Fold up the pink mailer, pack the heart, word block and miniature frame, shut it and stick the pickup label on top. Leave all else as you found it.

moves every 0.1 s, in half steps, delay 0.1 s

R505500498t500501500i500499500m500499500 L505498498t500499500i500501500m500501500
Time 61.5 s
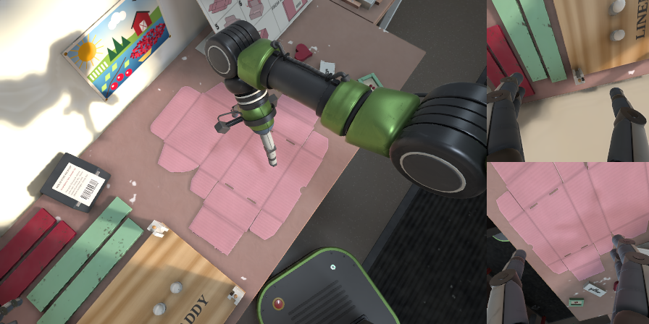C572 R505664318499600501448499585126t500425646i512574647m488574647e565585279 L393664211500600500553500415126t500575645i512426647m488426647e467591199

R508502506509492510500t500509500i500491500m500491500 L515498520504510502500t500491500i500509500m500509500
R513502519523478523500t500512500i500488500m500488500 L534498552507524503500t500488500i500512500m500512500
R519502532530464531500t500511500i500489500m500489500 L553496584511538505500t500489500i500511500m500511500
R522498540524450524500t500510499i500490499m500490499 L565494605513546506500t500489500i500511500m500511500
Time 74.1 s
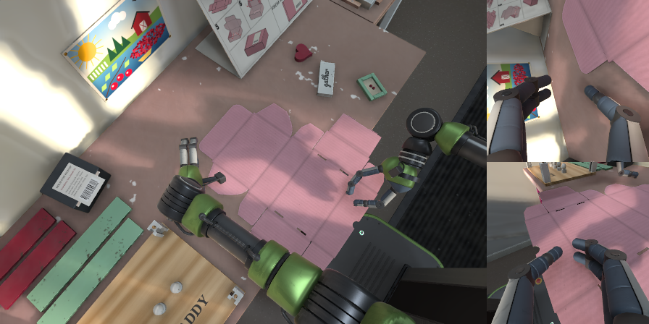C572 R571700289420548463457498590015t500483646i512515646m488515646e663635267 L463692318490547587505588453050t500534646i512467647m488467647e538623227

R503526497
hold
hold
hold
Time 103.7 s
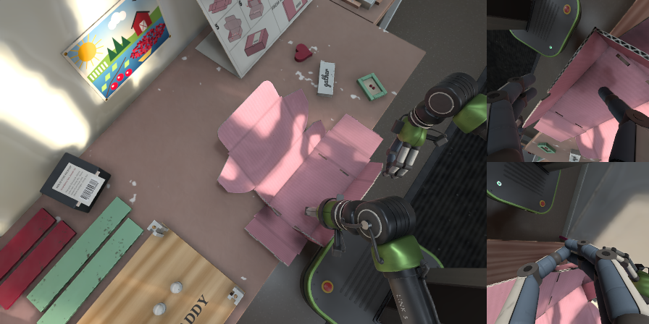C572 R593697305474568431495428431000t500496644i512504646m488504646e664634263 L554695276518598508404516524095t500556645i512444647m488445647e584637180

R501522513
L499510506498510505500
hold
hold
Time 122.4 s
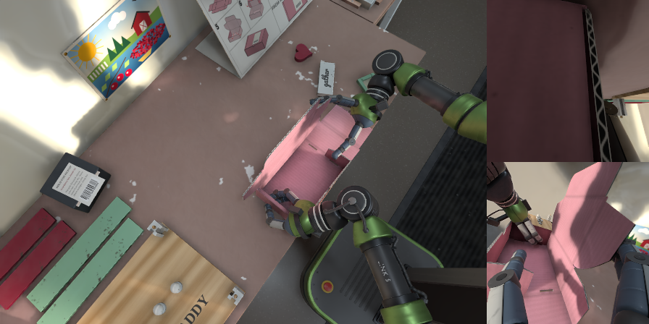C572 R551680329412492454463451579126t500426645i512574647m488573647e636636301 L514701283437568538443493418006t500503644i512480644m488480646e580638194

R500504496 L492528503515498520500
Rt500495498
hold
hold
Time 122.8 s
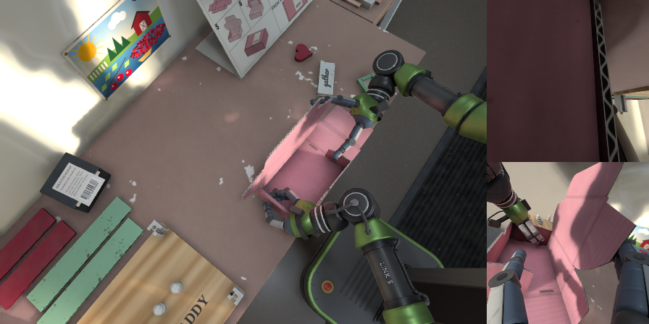C572 R551680328412492454463451579126t500426645i512574646m488573647e636636301 L514700284436564541443495418006t500504645i512480645m488481646e580638194

Rt500495498
Lt500494497
Rt500495498
Rt500495498
Lt500495498i500499500m500504499
Ri500497502 Lt500496498i500498500m500503499
L492532499
Lt500497499i500498501
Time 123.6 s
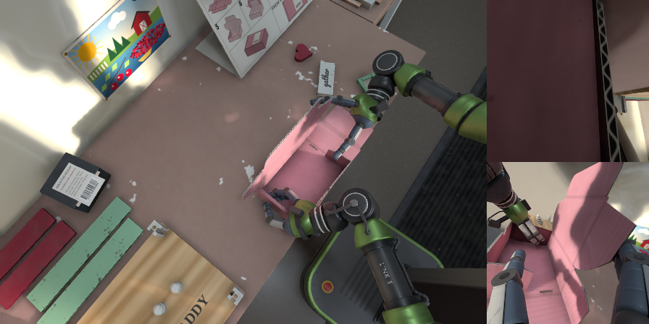C572 R551680328412492454463451579126t500424646i512574647m488573647e636636301 L514700284436564542443496418007t500504645i512479645m488481646e580638194

Lm500502500
Lt500497499
Rt500496498i500497501 Li500499500
Lt500497499
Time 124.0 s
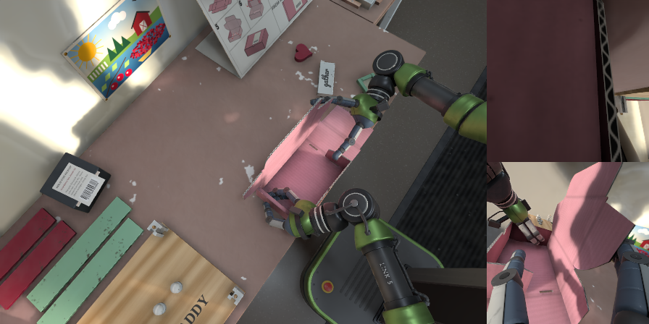C572 R551680329412492454463451579126t500424646i512574647m488573647e636636301 L514700284436564542443496418009t500505645i512477646m488480647e580638194

Lm500502499
L493532495
Rt500497498i500498500
hold
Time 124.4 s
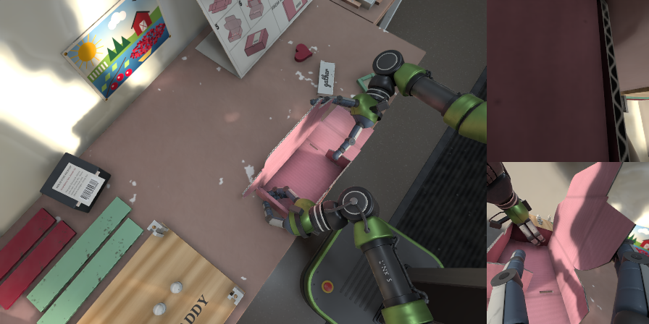C572 R551680329412492454463451579126t500424645i512573647m488573647e636636301 L514700285435564541443496418009t500505645i512476646m488480646e580638195

Lt500497499
hold
Ri500500499
Ri500501500
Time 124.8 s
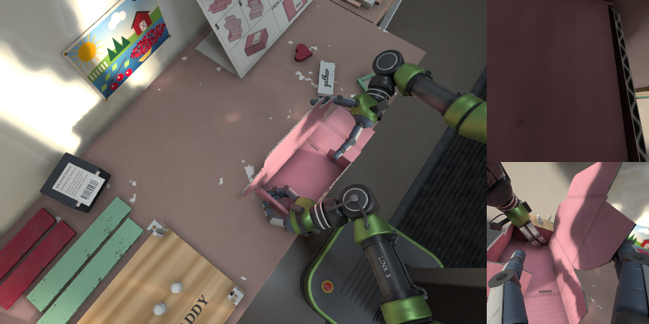C572 R551680329412492453463452579126t500424645i512572647m488573647e636636301 L514701285433563540445494417010t500506646i512478645m488481646e580638196

Ri500502500 Lt500495498i500499501m500502500
Ri500502500 L495524487t500491496i500502500m500505499
Rt500498499 Lt500489494i500504499m500507498
L493524486
Lt500489495i500505500m500507498
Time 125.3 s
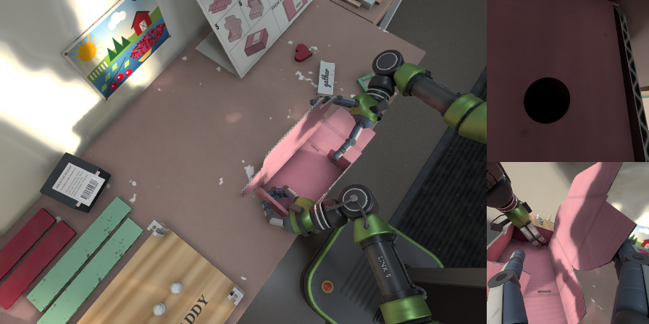C572 R551680329412492453462452579126t500424645i512574647m488573647e636636301 L513701285433562540445494417009t500505645i512478645m488481646e580638196

L495524487
Rt500498500 Li500502500
hold
Rt500499500
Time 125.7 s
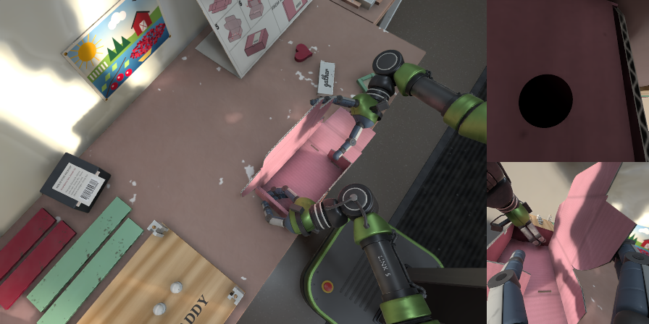C572 R551680329412492453462452579126t500424645i512574647m488573647e636636301 L513701285432562539446494416006t500504645i512481645m488481646e580638197

hold
hold
L497518488503510503500t500491496i500499500m500506498
L498512490498516495500t500493497m500505499
L501506494492518488500t500494497i500498501m500504499
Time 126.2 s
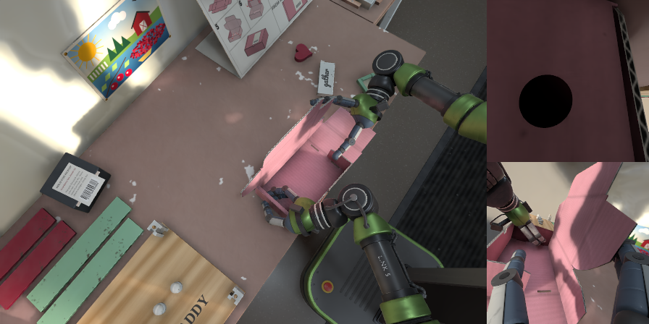C572 R551680329412492453463451579126t500425646i512574647m488573647e636636301 L513701285433563539445493417006t500504645i512481645m488481646e580638196

Rt500500499 L504500495488518484500i500497501m500504499
R502500496498500499500t500501500 L506498496489514486500t500495498m500503500
R504498495496500498500
R507498494495500496500 Lt500496499i500498501
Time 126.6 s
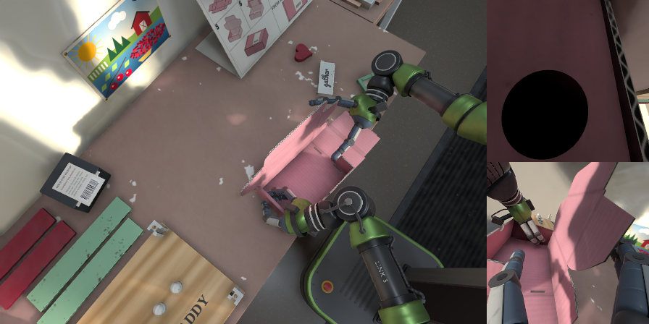C572 R551681328412493453463451579126t500424645i512574647m488573647e637637301 L513701285442570541438494422007t500504645i512480645m488481646e580638194

R507498494495498496500 L503502499t500498499i500497501m500503499
Lt500499499
hold
hold
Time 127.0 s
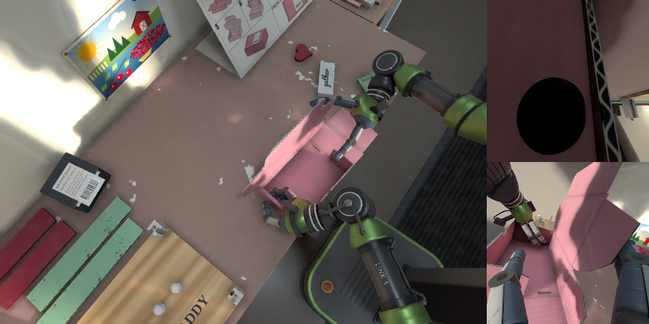C572 R552680328412493453461454580126t500424645i512574647m488573647e637636300 L514701285443572541436493423008t500504645i512478646m488480646e581638193

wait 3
Lt500498500m500502500
Lt500499500
hold
Li500498501
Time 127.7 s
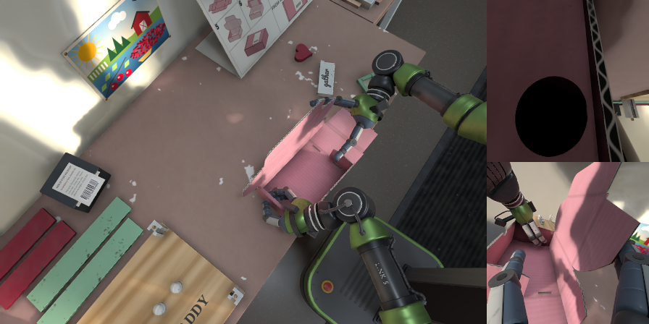C572 R552680328412493453461454580126t500424645i512574647m488573647e637636301 L514701285443572541436494423008t500504645i512478646m488480647e581638193

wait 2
R501498498498500499500
R501498498496500498500
hold
R501500498
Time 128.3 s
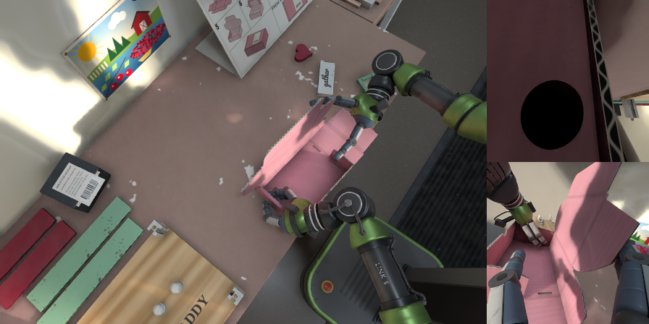C572 R551680328412493453461455580126t500424645i512574647m488573647e637636301 L514701285443572541436494423009t500504645i512477646m488479647e581638193

R501500498498500499500
hold
hold
hold
hold
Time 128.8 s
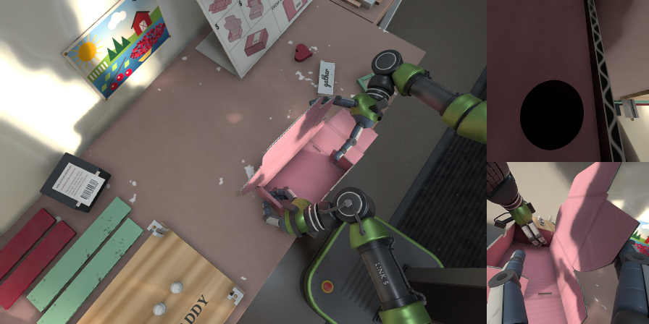C572 R551680328412493453460456581126t500424645i512574647m488573647e636636301 L514701285443572541436494423009t500504645i512477646m488479647e581638193

hold
R502498496
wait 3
R500498500t500505500i500496500m500496500 Lt500498499m500504499
R498494505502502501500t500513500i500488500m500488500 Lt500494498i500501500m500507498
